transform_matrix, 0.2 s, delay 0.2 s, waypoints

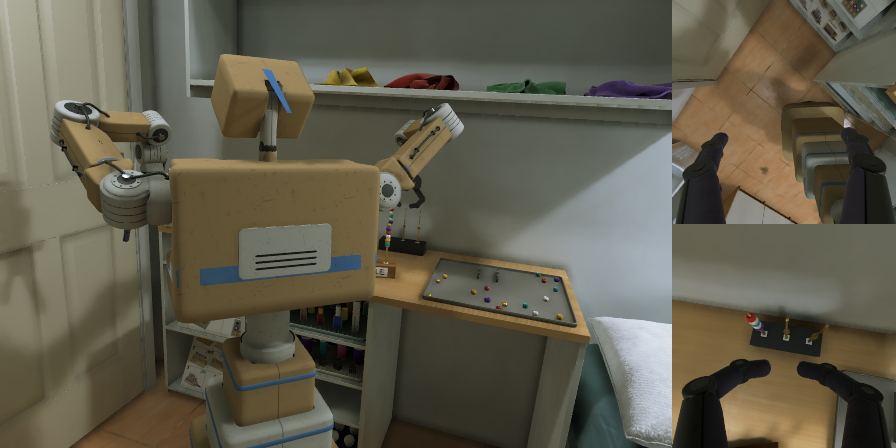R 428 -626 179, 38 -24 -89, -59 -81 -4, 26, tips 0 -22 130, 0 21 130. L 408 216 137, 0 0 -100, 0 -100 0, 126, tips 0 75 146, 0 -74 147. Base. Camera -936 276 521, 88 -41 -25, -41 -91 5
right matrix: 0.712 -0.588 0.383 0.428 -0.539 -0.808 -0.238 -0.626 0.449 -0.037 -0.893 0.179; gripper: 0.026; thumb: 0.000 -0.022 0.130; index: 0.000 0.021 0.130
left matrix: 1.000 0.000 -0.002 0.408 0.000 -1.000 0.000 0.216 -0.002 0.000 -1.000 0.137; gripper: 0.126; thumb: 0.000 0.075 0.146; index: 0.000 -0.074 0.147
base: 0.000 0.000 0.000

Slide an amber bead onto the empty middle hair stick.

right matrix: 0.238 -0.962 0.135 0.288 -0.901 -0.270 -0.341 -0.631 0.364 -0.041 -0.930 0.123
left matrix: 1.000 0.000 -0.001 0.409 0.000 -1.000 -0.001 0.216 -0.001 0.001 -1.000 0.136
